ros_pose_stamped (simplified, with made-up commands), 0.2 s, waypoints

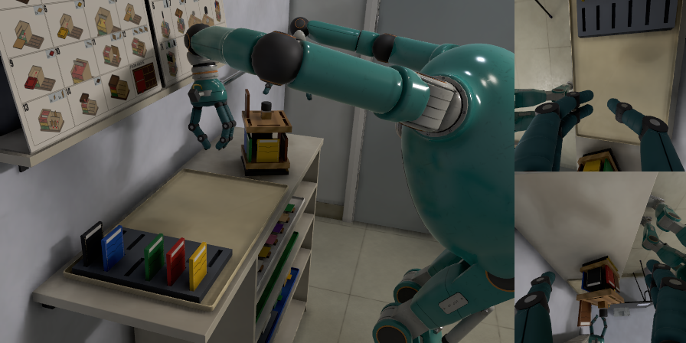R 620 -221 173, -14 55 -82, -97 -23 1, 126, tips 0 -75 146, 12 74 147, -12 74 147. L 513 353 192, -22 11 -97, 96 17 -20, 19, tips 0 19 145, 12 -18 147, -12 -18 147. Base. Camera -140 1273 611, 46 -79 -40, -86 -51 3
right_pose: {position: {x: 0.6195, y: -0.2211, z: 0.1734}, orientation: {x: -0.749, y: 0.593, z: 0.235, w: 0.182}}
right_gripper: {position: 0.1261}
right_thumb: {thumb_x: 0.0000, thumb_y: -0.0749, thumb_z: 0.1456}
right_index: {index_x: 0.0115, index_y: 0.0736, index_z: 0.1467}
right_middle: {middle_x: -0.0115, middle_y: 0.0736, middle_z: 0.1467}
left_pose: {position: {x: 0.5131, y: 0.3531, z: 0.1915}, orientation: {x: -0.643, y: -0.755, z: 0.033, w: 0.121}}
left_gripper: {position: 0.0194}
left_thumb: {thumb_x: 0.0000, thumb_y: 0.0188, thumb_z: 0.1453}
left_index: {index_x: 0.0115, index_y: -0.0176, index_z: 0.1466}
left_middle: {middle_x: -0.0115, middle_y: -0.0176, middle_z: 0.1466}
base: {forward: 0.0000, left: 0.0000, turn_left: 0.000}

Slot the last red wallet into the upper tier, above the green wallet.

right_pose: {position: {x: 0.6191, y: -0.2211, z: 0.1729}, orientation: {x: -0.749, y: 0.593, z: 0.234, w: 0.181}}
left_pose: {position: {x: 0.4958, y: 0.4091, z: 0.1732}, orientation: {x: -0.646, y: -0.753, z: 0.036, w: 0.119}}
left_gripper: {position: 0.0197}
left_thumb: {thumb_x: 0.0000, thumb_y: 0.0182, thumb_z: 0.1455}
left_index: {index_x: 0.0115, index_y: -0.0177, index_z: 0.1467}
left_middle: {middle_x: -0.0115, middle_y: -0.0177, middle_z: 0.1467}
base: {forward: 0.0001, left: -0.0004, turn_left: 0.000}
